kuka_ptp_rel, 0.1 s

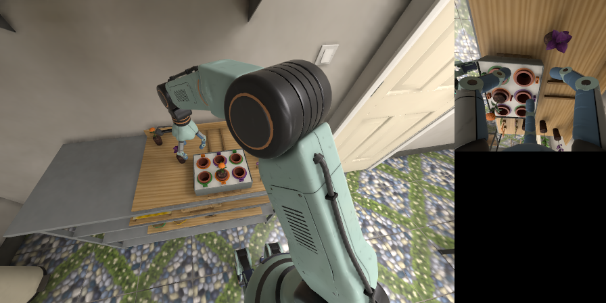R joints -31 29 80 -5 63 58, 471 288 168, -1 1 -100, 90 -43 -1, 74, tips 0 -45 147, 39 23 147, -39 22 146. Torso joints 247. Base. Camera 48 198 668, 60 -10 -79, -16 -99 0

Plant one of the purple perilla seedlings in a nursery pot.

PTP_REL {A1 -0.65, A2 3.03, A3 -5.25, A4 -0.02, A5 2.26, A6 0.49}
GRIP(74.5)
